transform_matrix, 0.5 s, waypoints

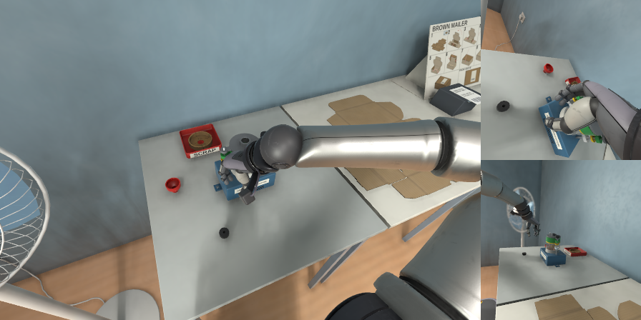R 419 -142 149, -1 -1 -100, 91 43 -1, 34, tips 12 16 104, 20 63 105, 5 63 106, -9 34 55. Base. Head -22 48. Camera 123 -33 580, 62 -25 -74, -38 -92 0
matrix: -0.425 0.905 -0.011 0.419 0.905 0.425 -0.008 -0.142 -0.003 -0.014 -1.000 0.149; gripper: 0.034; thumb: 0.012 0.016 0.104; index: 0.020 0.063 0.105; middle: 0.005 0.063 0.106; ring: -0.009 0.034 0.055
base: 0.000 0.000 0.000
head: -0.390 0.832

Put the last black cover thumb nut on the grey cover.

matrix: -0.990 0.141 -0.002 0.380 0.141 0.990 -0.006 -0.093 0.001 -0.006 -1.000 0.091; index: 0.020 0.062 0.105; middle: 0.006 0.063 0.106
head: -0.388 0.832
